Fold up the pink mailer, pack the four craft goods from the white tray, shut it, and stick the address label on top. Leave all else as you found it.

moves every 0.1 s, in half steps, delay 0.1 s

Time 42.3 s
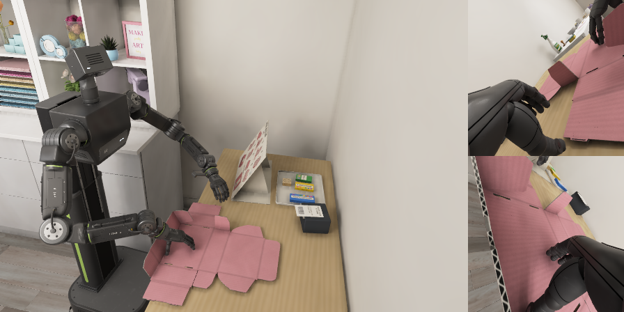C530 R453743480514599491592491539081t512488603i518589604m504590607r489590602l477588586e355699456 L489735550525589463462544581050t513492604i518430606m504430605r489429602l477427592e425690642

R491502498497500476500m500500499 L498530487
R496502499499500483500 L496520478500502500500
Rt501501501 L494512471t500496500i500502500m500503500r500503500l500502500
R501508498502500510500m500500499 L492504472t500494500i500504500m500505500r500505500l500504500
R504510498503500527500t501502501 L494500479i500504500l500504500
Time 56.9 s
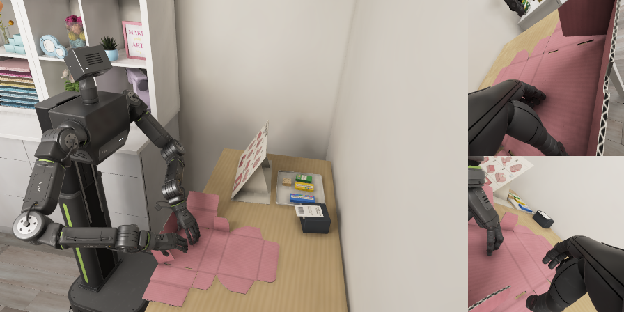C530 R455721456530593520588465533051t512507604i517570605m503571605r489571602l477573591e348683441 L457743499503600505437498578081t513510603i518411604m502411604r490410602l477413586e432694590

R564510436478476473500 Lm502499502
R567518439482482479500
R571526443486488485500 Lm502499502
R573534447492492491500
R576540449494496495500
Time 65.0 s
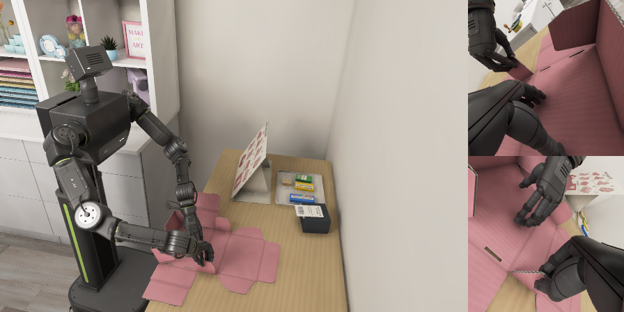C530 R479733454529595489534500594000t513530604i518539604m504541603r489541603l477542592e390680453 L463743490505600503468498595081t513510603i518411604m503410605r490410602l477413586e436687583

L499528504m501499501
R496500502 L499526504
R483498504
R465496507 Li499500500m501499502
R448498511500500497500 Lm501498503
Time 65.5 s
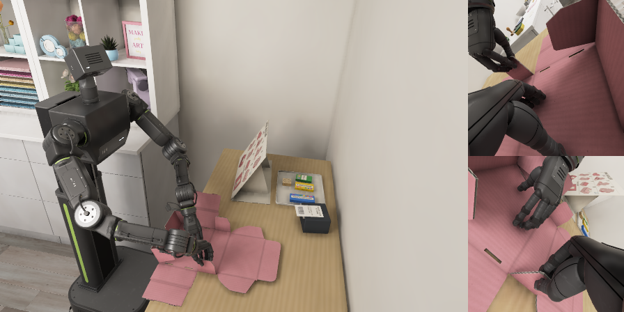C530 R478732455529595489534500594000t512530604i518539604m504541604r490542603l477542592e389680453 L463744490506600500468502595081t513511603i518411604m503411603r490410602l477413586e436688583

R438504513t506530484r501495497l501498499
R436512513 Lt500498501m501497503
R437522511t510530484r501496498e433510473
R440532511500502500500l500499500 Lt500497500m500496502
R445542511 Lm500496502
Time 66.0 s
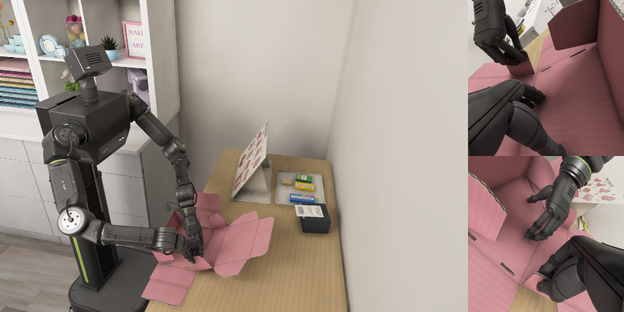C530 R468732457532594488534500594000t508530603i518538604m504541603r490542602l478541592e377683448 L463744490507600499468503595081t513512603i517411604m504412605r490410602l477413586e436688583

R452552509t513530484r500496498l498499500
R459556507502500501500 Lt500496501m500496502
R472546502
R484532497t513530484l498497499 Lm500497502
hold
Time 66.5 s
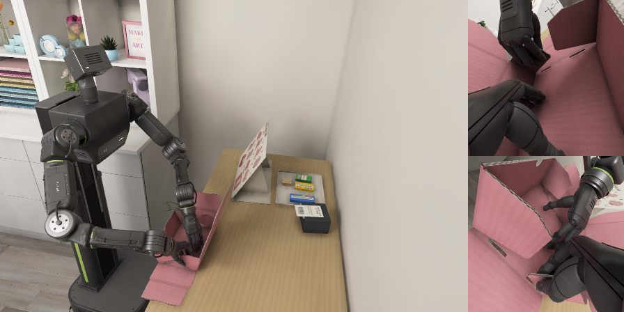C530 R460739459533594487534501594000t510530603i518538604m504541604r489542602l477543592e368686446 L463744490507600499468503595081t513511602i517411604m504410605r490410602l477413586e436688583

hold
Lt500496501
Rt513530484
Lt500495502m499497501
Lt500494502
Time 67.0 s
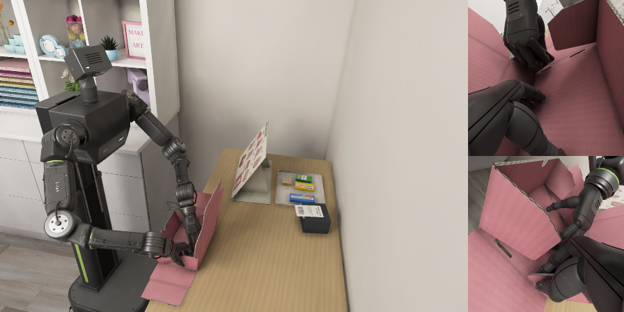C530 R459740460534593487533501594000t510530604i518538604m504541604r489542602l477543592e368686446 L463744490507600499468503595081t513510603i517411604m504410606r490410602l477413586e436688583

Rt514531483r501496498l498497499
Lt500494502
hold
Lt500494501m499496500
Lt500494502i500502501m499497500l500501501
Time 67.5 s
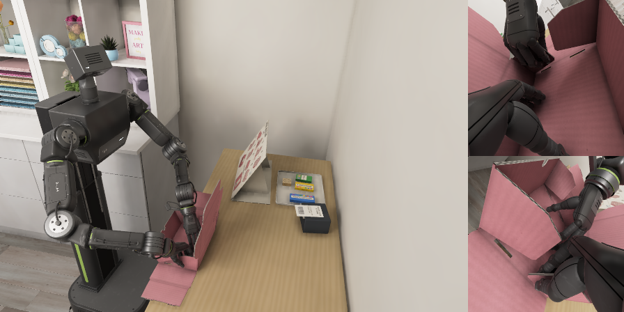C530 R459740459533593487533501594000t511530604i518538604m504541604r489542602l477543592e368686446 L463744490507600499469503595081t513509604i517411604m504410606r490410602l477413586e436688583

L502510501509500505500t500493501i500510501m499505500r500506500l500505503
L502480501507502504500t500488501i500515501m500512500r500512500l500509505
Rm500497499r501497499l497497499 L493450502503498500500t500485501r500512500l500509504e519482514
L476424503495492496500t500487500i501511500m500512500r500512500l500510503e518488529
L452406503487482491500t500496500m500510500r500505500l500503501
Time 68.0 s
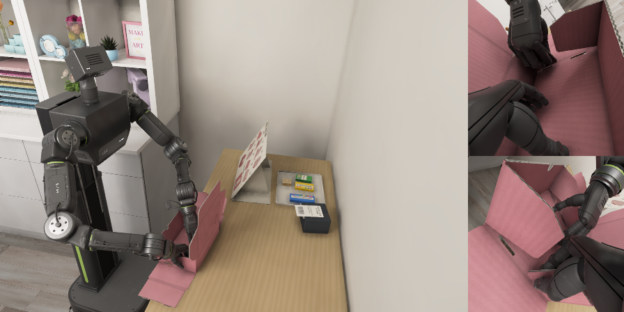C530 R459741458533594488534501594000t514531603i518540605m504541604r490542602l477541592e367686446 L463740490506600501469501595062t513497605i517425605m503421605r490422602l477422591e437687584

R495502503t510529484i497479489m500496498 L429406505481472486500t500497500m500505500r500505500l500504501
L417412504476466485500t500498500i500501500m500505500r500503500
Rr500499499l501499500 L407422503476464485500t500492500i500503500m500499500
L401454510479470487500t501485499i499506500m500501500
L400492517t500498500i500502500m500502500
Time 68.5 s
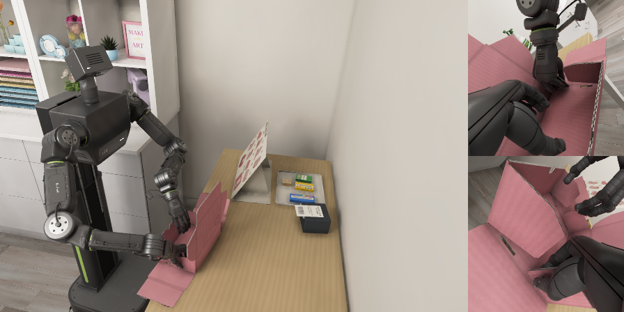C530 R459741458532594488534500594000t515531603i518541605m503541604r490541601l476541592e367686446 L449723490516598490452516586049t513490605i518430605m503427605r490428602l476427592e435691590

L418534518493490496500t500505500i500498500m500502500
Rt508528484r499500500 L448562513e467534514
L483562507t500505500e482518508
L511538499
L528514495
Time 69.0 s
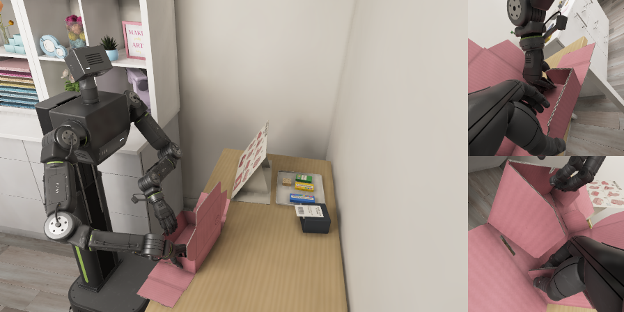C530 R459741458532594488534500594000t515531603i518541605m503541604r489542601l477541592e367686446 L438730492519597487447521582050t513492605i518430605m503429605r490429602l476427592e427699592

L535496493
R496502502498500493500 L539490492
R495502503495500482500 L538486490
R493502505490500472500 L531488492
R492500503488500465500t507527485r501497499l501499500 L518492497
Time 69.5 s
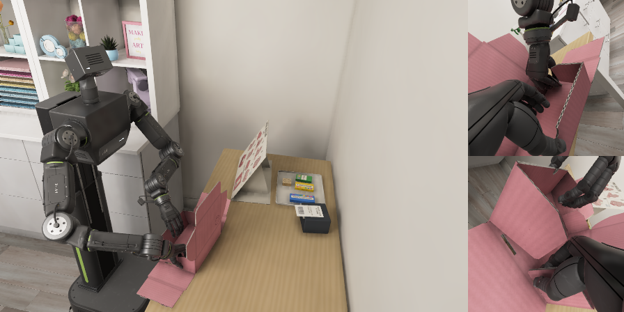C530 R459741459537592487534500594000t515531603i518541605m503541604r489542601l477541592e366686446 L445730490519597487447521582051t513493605i518430605m503429605r490429602l476427592e429697591

R492500503486500464500
R492498503486500461500
R493500505486500461500 Lt499498500
R492500503486502461500
R493500502488502468500
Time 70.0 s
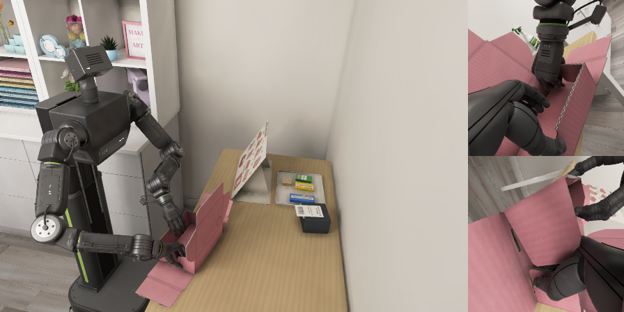C530 R459741459558579479534500594000t516531603i518541605m503541604r490540601l477540592e356688445 L447729490519597487447521582051t513493605i518430605m503429605r490429602l476427592e430696591

Rt505527485i497478488l500499499
hold
L500500500
hold
hold
Rt503527486 L497496503
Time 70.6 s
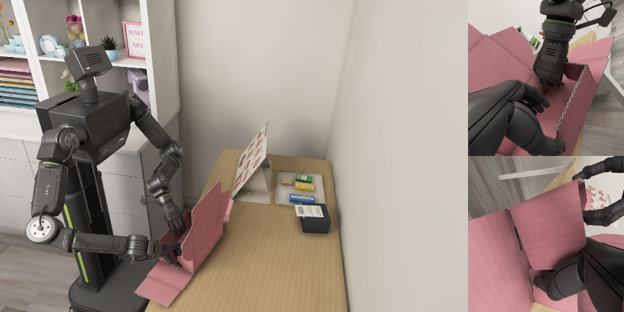C530 R458740458565572476535500594000t516531603i518541605m503541604r490540601l477539591e352689446 L446729490519597487447521582050t512492605i518430605m503429605r490429602l476427592e430696590

L485484505t500498500
L476468509t500502500i500497500m500497500r500497500l500497500
L483440517500502500500
L500418527501506498500t500503500i500497500
L529424558504516498500t500502500e549462551
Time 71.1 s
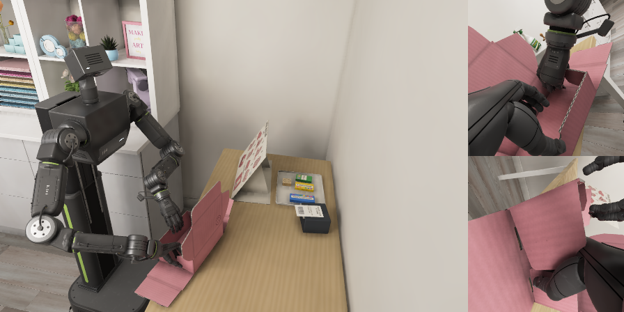C530 R458740458565572476535500594000t516531603i518541605m503541604r490540601l477539591e352689446 L444724491519597487448521583054t512493605i518427605m503427605r490426602l476425592e430696591

L553446586507524498500e557452587
Rt502527486m501496497 L570468611508532497500e556446618
L578480624510534495500e549440633
L582486628510536495500
L583488630510536495500
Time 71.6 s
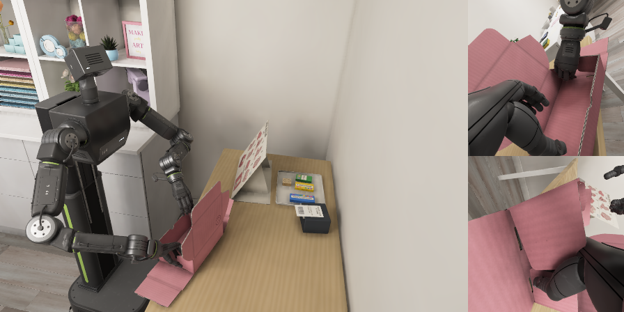C530 R458740459565572476535500594000t516531603i518541605m504541603r490540601l477539591e352689446 L455715509519597488464518591056t512494605i518426605m503426605r490426602l476424592e440688607

L584488632510538495500
L584488632510536495500
L581488632508534497500
L577490634508530497500
Rt501527486r500500501 L566496637504522498500
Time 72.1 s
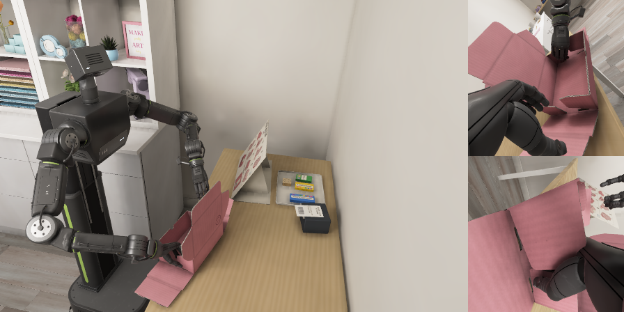C530 R458740459565572476535500594000t516531603i518541605m504541603r490540601l477539591e352689446 L471713534520598490488513599056t512495605i518426605m503426605r490426602l476424592e444673632

L553500634
L534502601501506498500
Rt501526486m500497498r500497499
hold
hold
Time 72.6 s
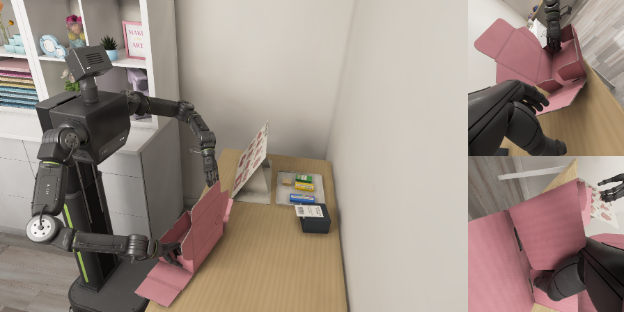C530 R458740459565572476535500594000t515531603i518541605m504541603r490539602l477539591e352689446 L479713555520597490496511599056t512495605i518426605m503426605r490426602l476424592e439665648

hold
R499506502
Rt500527486i496478487r501497499
hold
L498500499
hold
L498500499
L498500499
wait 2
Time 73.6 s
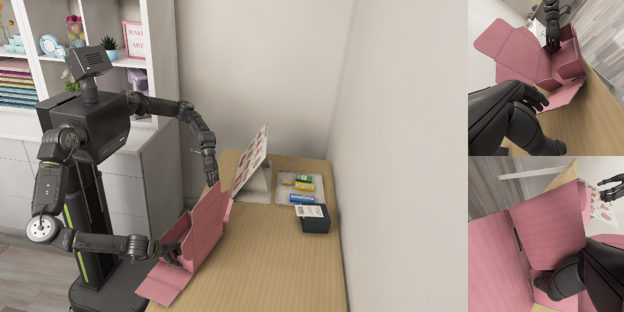C530 R458740459565572476535500594000t515531603i518541605m504541603r490539602l477539591e352689446 L480713555520597490496511599056t512495605i518426605m503426605r490426602l476424592e439665648

R502508501500500500500 L517500493500504500500
R506510500500498503500 L532500488500508500500
R511512499502498504500 L547500483500510500500
R517512499 L551500481500512500500
R524510497500500500500t499526487i496477487m500497499r501496498 L552500479500512500500
R531508492 L552500479500512500500e527498454
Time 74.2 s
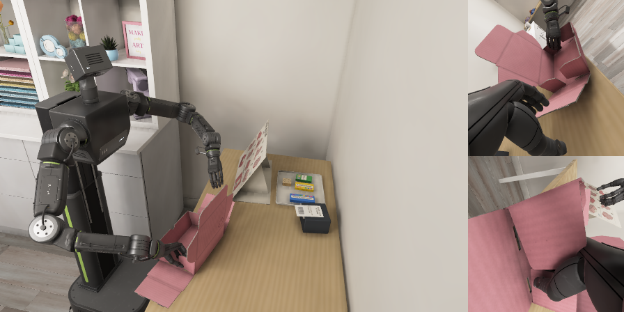C530 R459740459562575477534500594000t515531603i518541605m504541603r490539602l477539591e354690446 L485713553519598489501511599056t512495605i518426605m503426605r490426602l476424592e442666643

R535508491 L555500479500512500500e525498453
R535508491 L554502481500512500500
R527508494 L554500481498512499500
R517508496 L554500481498512499500
L554500481498512499500
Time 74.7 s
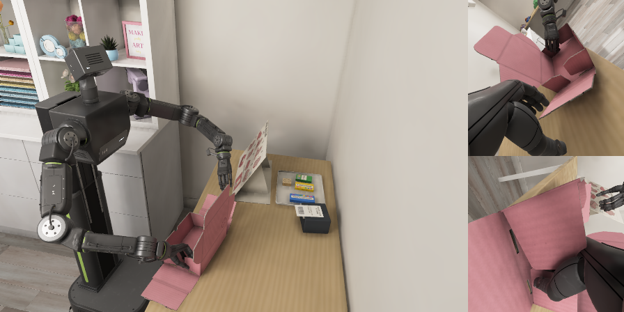C530 R465741458561575477535500594000t515531603i518541605m504540604r490538602l477539591e360691448 L496714549518598488509511599056t512495605i518426605m503426605r490426602l476424592e446666634

L551502481501512498500
L537500485
R503506497500500497500
hold
hold
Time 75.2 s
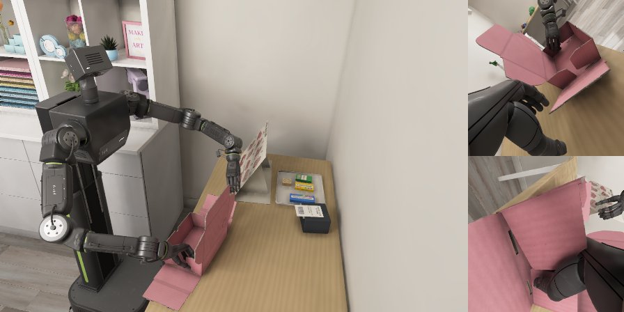C530 R466741458562575477535500594000t515531603i518541605m504540604r490538602l477539591e361691448 L505714546517598486516511598056t512495605i518426605m503426605r490426602l476424592e450667624

L500500500500500500500
hold
hold
L456504483496486502500
Rt498526487i496476486 L412510463489472504500
L375512449485462505500
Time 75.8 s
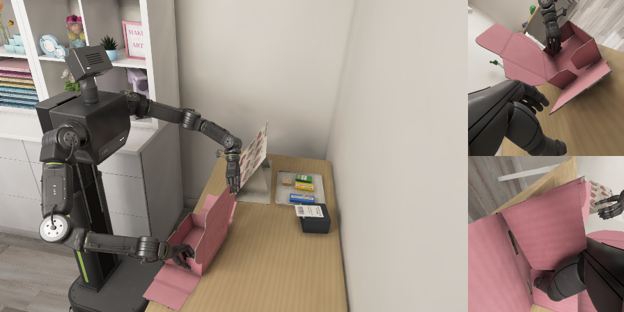C530 R466741457561576477535500594000t515531603i518541605m504540604r490538602l477539591e361691448 L503714544518597486513511599056t512495605i518426605m503426605r490426602l476424592e450667624

L357512442481458507500
L350512441479458508500
L347512438478458507500
L347512438478458507500
L350510438478458507500
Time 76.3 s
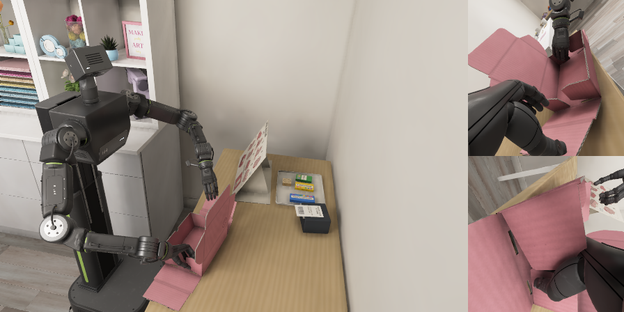C530 R466741457561576477535500594000t514531603i518541605m504540604r490538602l477539591e361691448 L475718533519596481485522596056t512495605i518426605m503426605r490426602l476424592e443672634

L354508439478456507500
L360508439479454506500
L367510437480456504500
L377514435480458504500
L389518430483464504500
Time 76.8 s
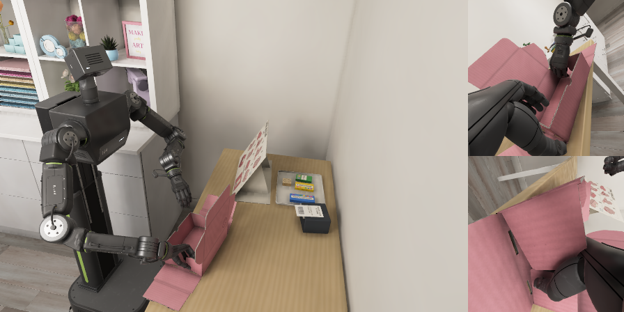C530 R466741457561576477535500594000t514531603i518541605m504540604r490538602l477539591e361691448 L447720521521594474457533584056t512495605i518426605m503426605r490426602l476424592e429695628

L405524423486470504500
L423530414490478502500e424556405
L440538408494484500500e439538402
L456542401497490500500e456524401
L469546396
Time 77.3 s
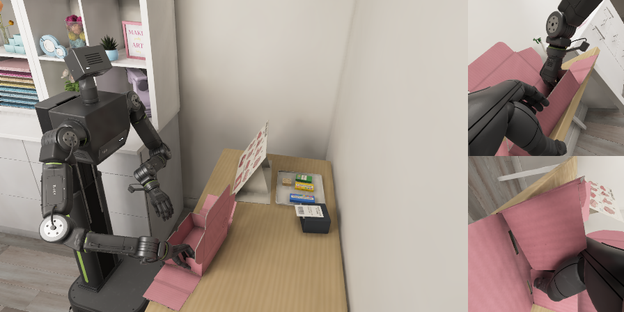C530 R466741457561576477535500594000t514531603i518541605m504540604r490538602l477539591e361691448 L431726505524593471442538572056t512495605i518426605m503426605r490426602l476424592e411710611

L477548392
L484550393
Rt497526487m500498499 L494546407
L506538423e508482430
L520528446e532476451
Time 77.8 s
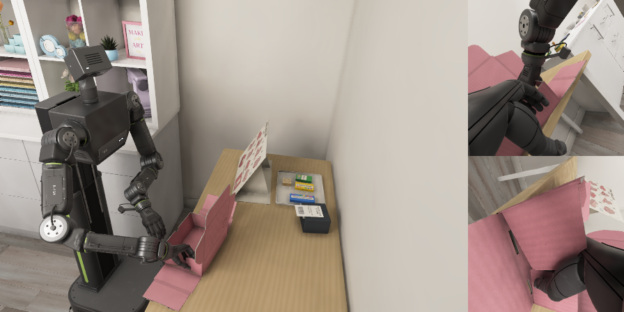C530 R466741457561576477535500594000t514531603i518541605m504540604r490538602l477539591e361691448 L427735485524593471441538571056t512495605i518426605m503426605r490426602l476424592e405711591

L533518465e549472468
L537508482e550472482
L535498491e545476488
R500508500497500492500 L531492495e539478494
R499508502496500489500 L530492497l500499500e535480496
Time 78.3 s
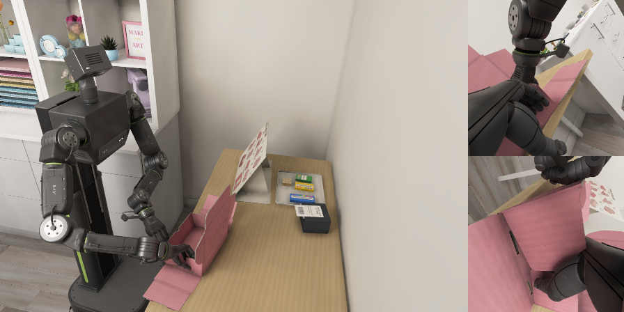C530 R466741457561576477535500594000t514531603i518541605m504541604r490538602l477539591e361691448 L432738478524593471441538572056t512495605i518426605m503426605r490427602l477426592e412706584

R497506503495500488500 L523492498e527484497
R497506503495500485500 Lr499498500
R497504503495498485500 Ll499497499
R497504503495498485500 Lr499498500
Ll499496499
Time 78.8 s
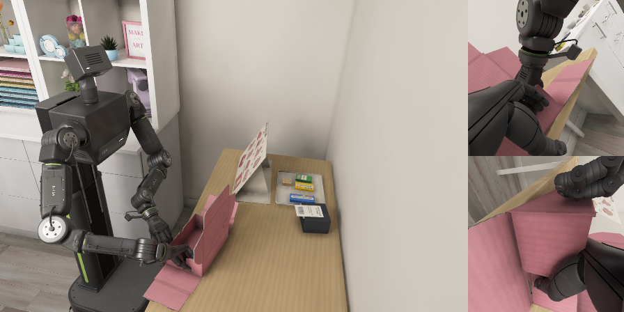C530 R466741457566571475535500594000t514531603i518541605m504541604r490538602l477539591e359692449 L435737478524593471441538572056t512495605i518426605m503426605r490427602l478426592e416704583

R497506503497500492500 Ll498496499
Lr499499499
hold
hold
L485494511500502500500r500499500l498497499
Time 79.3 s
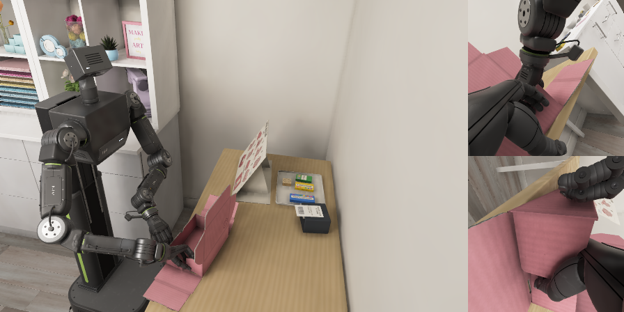C530 R466741457568569474535500594000t513531603i518540605m504541604r490538602l477539591e359692449 L435737478524593471441538572056t512495605i518426605m503426605r489426602l477425592e416704583

R499506504498498496500 L473488524
L472470550500504500500r501500501
R499506504500498497500 L484452573l500501500
L499434595l501501500e533498587
L512426608500502500500r500501500l501501500e542490598
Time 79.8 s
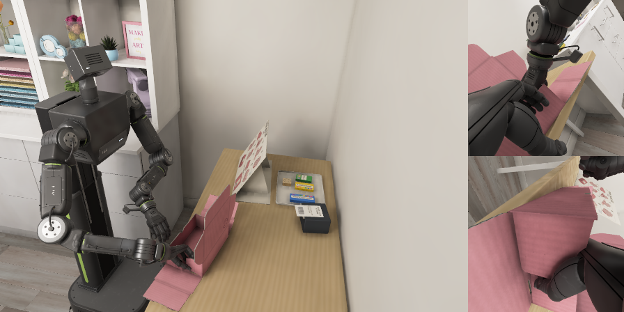C530 R466741457567570475535500594000t513531603i518540605m504541604r490538602l477539591e359692449 L432732485524593470442538573056t512495605i518426605m503426605r490425602l476424591e417705589

L526424610503506500500
L539430608504510498500
L556440600507516498500
Ri496476485r501496498 L574450591511522496500
L595464580514530496500e580412594
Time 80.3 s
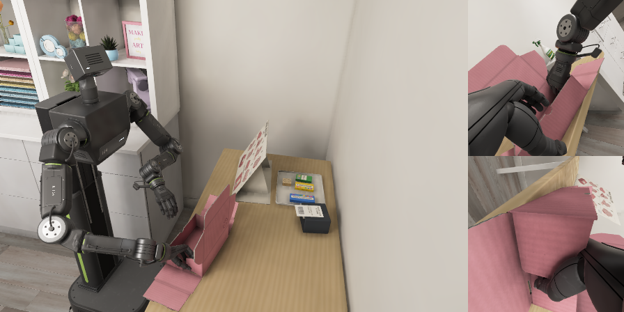C530 R466741457567570475535500594000t513531603i518540605m504541604r490538602l477539591e359692449 L438719506523593471447537577056t512495605i518426605m503426605r489426602l478427592e426701608

L611474570518538495500
R499506502 L623482563519542493500
L632486559521546494500
L636488557521546494500
L639488557520546496500
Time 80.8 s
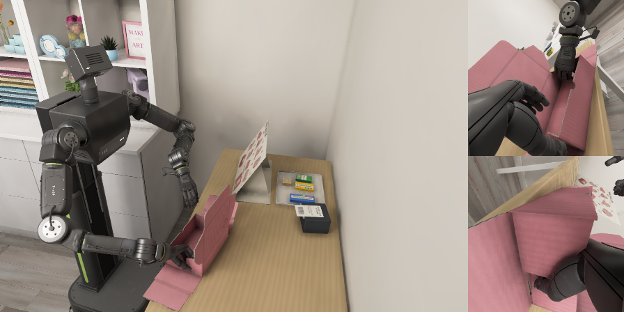C530 R466741457567570475535500594000t513530603i518540605m504540604r490538602l477539591e359692449 L461715519520596478472527592056t512495605i518426605m503426605r489426602l478427592e441682624

L640486559518546495500
L641486557518544495500
L635486562517542493500
L624488568514538493500
L602492587510528495500
